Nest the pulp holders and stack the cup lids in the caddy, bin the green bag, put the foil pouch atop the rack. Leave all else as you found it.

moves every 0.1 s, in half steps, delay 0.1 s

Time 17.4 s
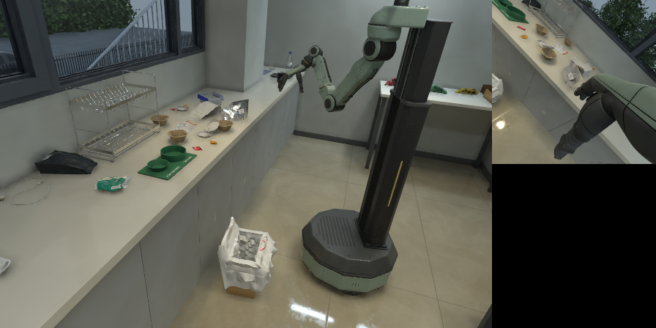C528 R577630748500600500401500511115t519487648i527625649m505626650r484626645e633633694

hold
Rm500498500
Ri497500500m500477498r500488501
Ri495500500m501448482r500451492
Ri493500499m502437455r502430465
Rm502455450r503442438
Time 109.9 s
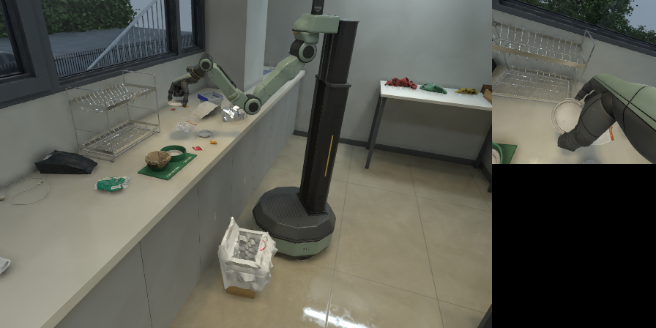C528 R413633654480594473420500559059t520502649i519608650m508553583r486550573e512637678

R521544409
R522544418
R522542427
R520536441
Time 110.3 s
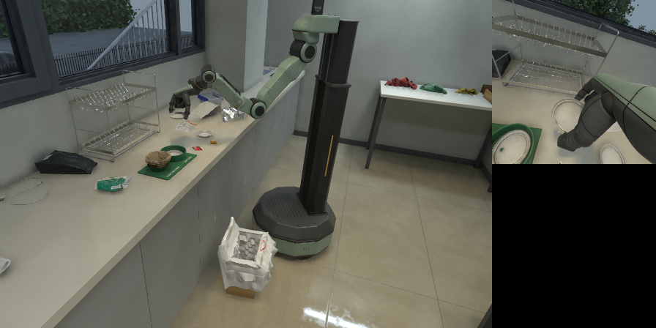C528 R418641638480594473420500559059t520502648i519608650m508553583r486550573e517639672

R514526458
R507514475
R504508486
hold
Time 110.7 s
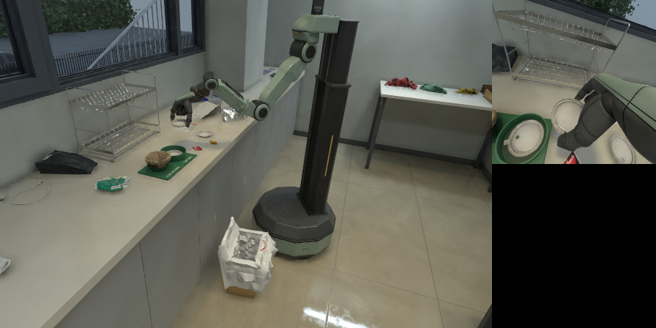C528 R421646629480594473419500559059t520502648i519608650m508553583r486550573e521640668

hold
hold
hold
R494514473
R490528445
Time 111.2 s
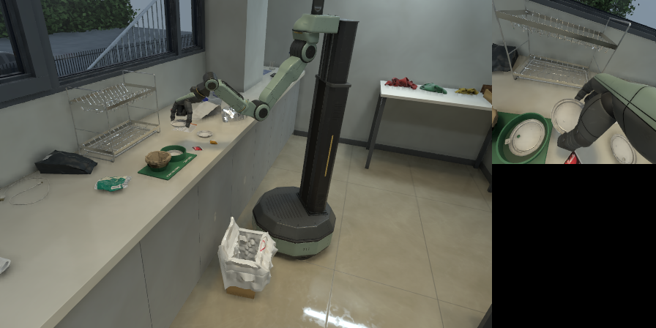C528 R421647628480594473419500559059t520502648i519608650m508553583r486550573e521640668

R485538425
R482544417
R482548417
R486550428
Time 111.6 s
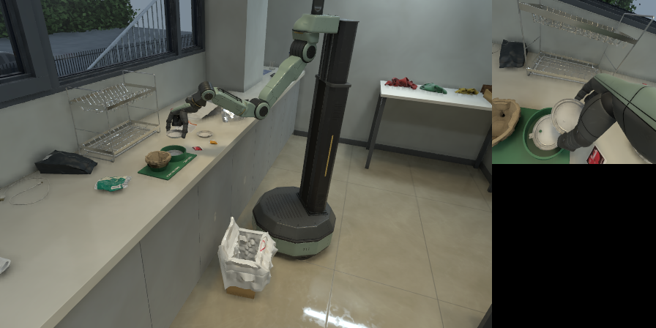C528 R417656611480594473419500559059t520502648i519608650m508553583r486550573e520636661

R493546457
R498542486
R501534498497500501500
R501522503
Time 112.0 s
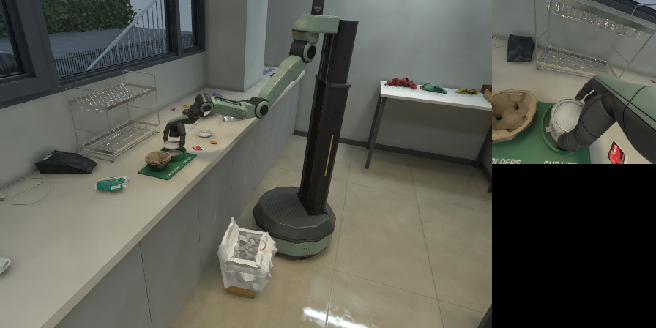C528 R416666603480594473419500559059t520502648i519608650m508553583r486550573e520632656

R499512502
R500506500
hold
R500500500
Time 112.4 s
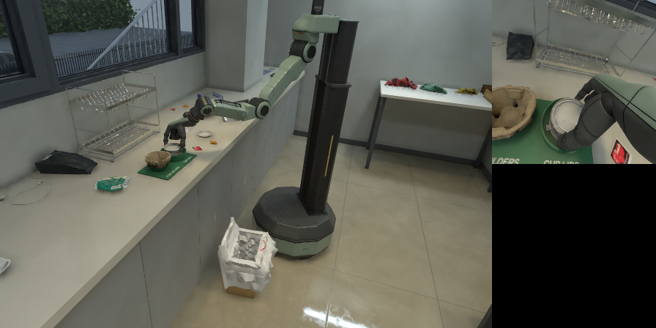C528 R416669603480594472419500559059t520502648i519608650m508553583r486550573e521634657

hold
R500500500
Rt499503500i500497500
Rt500501500i500499500
Rt500499500i500501500
hold
Rt500499500i500501500
Rt500499500i500501500
Rt500497500i500503500
Rt500494500i500506500m500500502r500500502
Rt500492500i500508500m500500504r500499504
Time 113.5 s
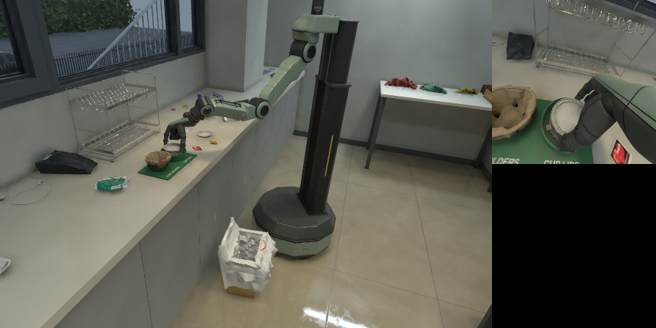C528 R416669603480594472419500559063t520499648i519611650m508553583r486550573e521634657

Rt500492500i501508500m500500505r500499505
Rt500493499i501508498m500500504
Ri500505499r500500502
Ri500503499m500500502
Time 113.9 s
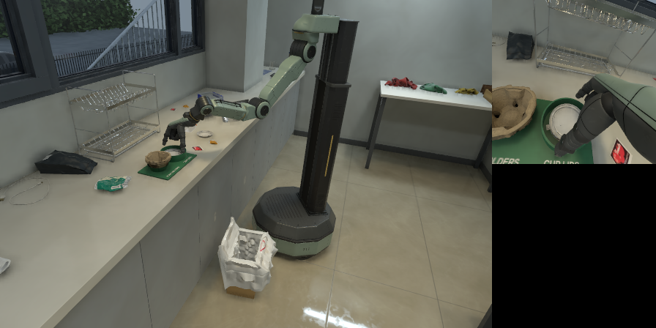C528 R416669603480594472419500559079t520489648i520622649m508552588r486549578e521634657

Rr500500501
hold
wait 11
R500470500
R504442506
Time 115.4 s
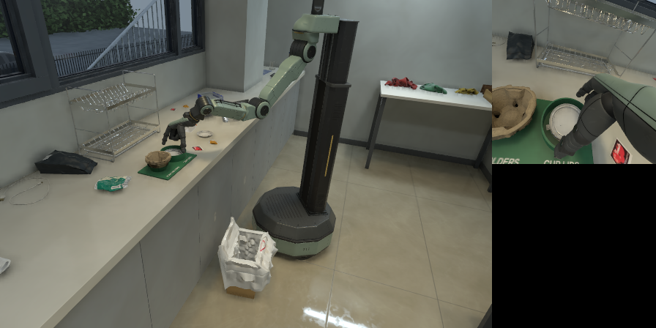C528 R416669603480594472419500559082t520487647i520625648m508552590r486549579e521634657

R516438527
R533454554
R542470572
R546484582
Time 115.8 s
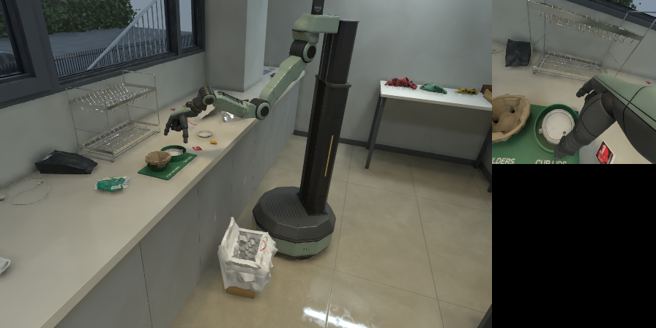C528 R420657610479594472419500559082t520487647i520625648m508552590r486549579e522636659

R549490586
R550494584
R550500584
R550504584
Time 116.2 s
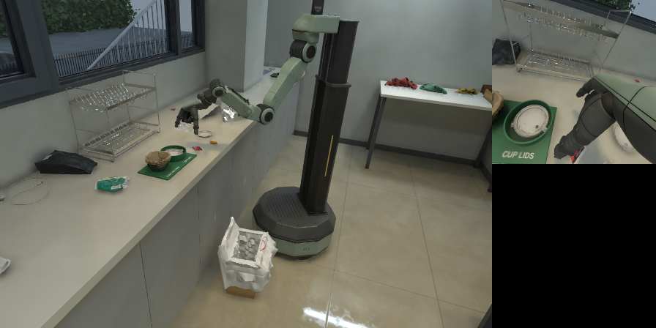C528 R430654628479594472419500559082t520487647i520625648m508552590r486549579e530647670

R551508587
R549512586
R550518584
R550522584
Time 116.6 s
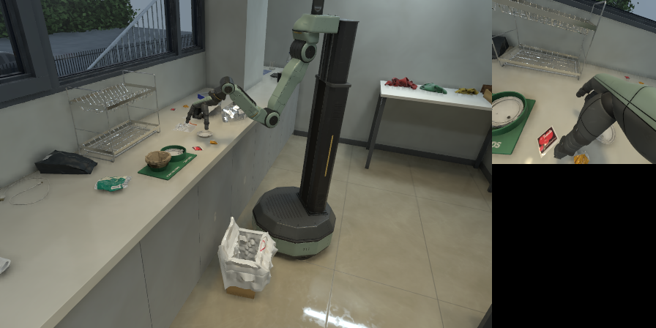C528 R441655647479594472419500559082t520487647i520625648m508552590r486549579e539656681

R548524583
R547526580
R543528574
R539528568
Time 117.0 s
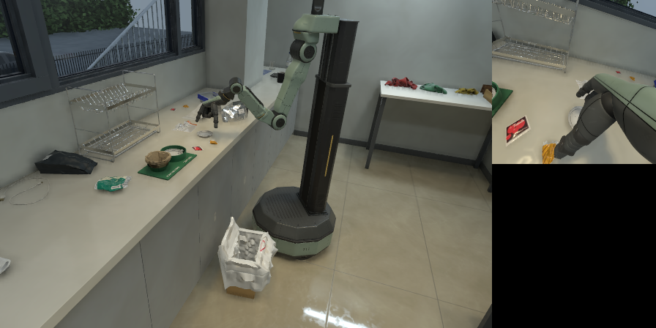C528 R452660665480594472419500559082t520487647i520625648m508552590r486549579e552662692

R531522553
R523516537
R512510521
R506506511
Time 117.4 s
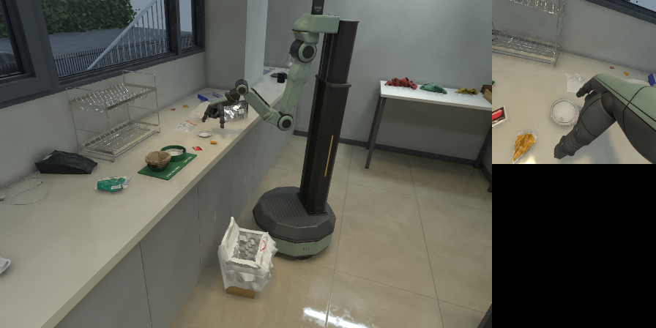C528 R459665678480594472419500559082t520487647i520625648m508552590r486549579e563665698

hold
hold
hold
hold
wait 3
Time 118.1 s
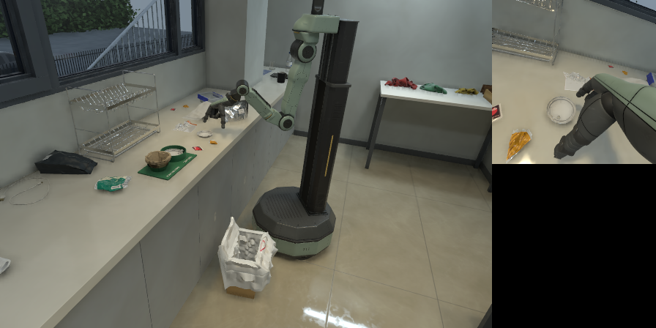C528 R460665679480594472419500559082t520487647i520625648m508552590r486549579e564665699

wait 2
R472508498
R444518497
R441532495
R453542497
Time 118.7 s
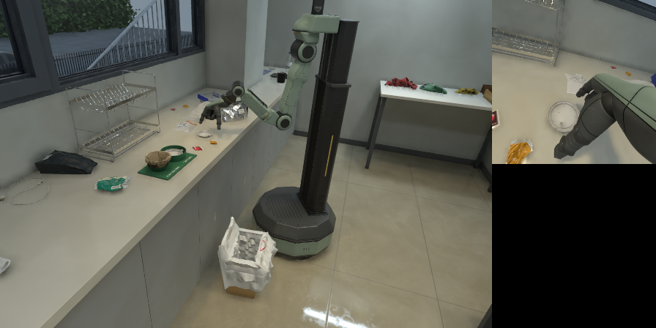C528 R452668678480594472419500559082t520487647i520625648m508552590r486549579e560665698

R476544500
R493540501501500503500
R500532500
R503524499
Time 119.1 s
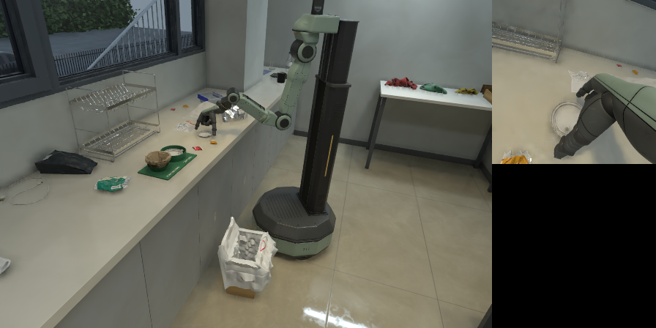C528 R447678678480594473419500559082t520487647i520625648m508552590r486549579e559664698

R500514500
R500508500
hold
hold
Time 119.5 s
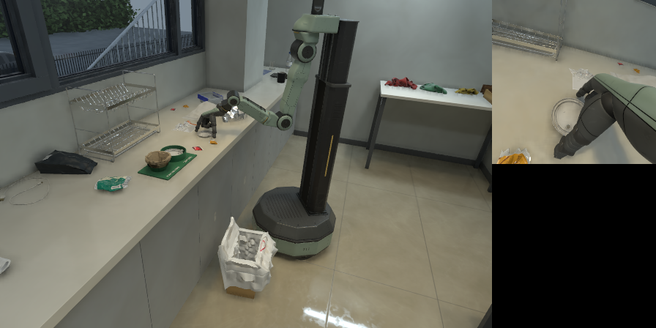C528 R447680678480594473419500559082t520487647i520625648m508552590r486549579e561665699

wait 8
Rt500508502i500491502
Rt500512502i500487502
Rt500514501i500486501
Rt500512500i500489500
Rt499511500i499496500
